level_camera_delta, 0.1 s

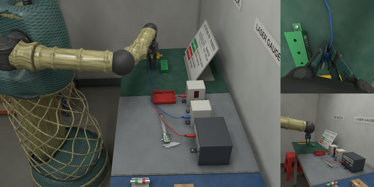R 21 960 1531, 1 100 0, -93 1 37, 13. Camera 994, -3 62 79, 100 5 0

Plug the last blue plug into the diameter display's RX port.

R495460482500508500487
